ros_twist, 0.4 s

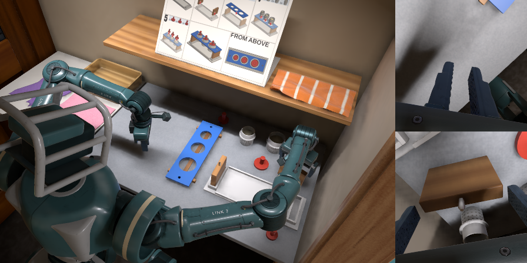R 566 -520 97, 24 -7 -97, 27 96 0, 110. L 361 1 135, 0 0 -100, -90 -43 0, 20. Base. Camera -222 -481 1012, 62 29 -73, 45 -89 3

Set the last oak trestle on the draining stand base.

right_twist: {linear: {x: 0.003, y: -0.001, z: -0.020}, angular: {x: 0.00, y: 0.00, z: 0.00}}
right_gripper: {position: 0.110}
left_twist: {linear: {x: 0.000, y: 0.000, z: 0.000}, angular: {x: 0.00, y: 0.00, z: 0.00}}
left_gripper: {position: 0.020}
cmd_vel: {linear: {x: 0.000, y: 0.000}, angular: {z: 0.000}}
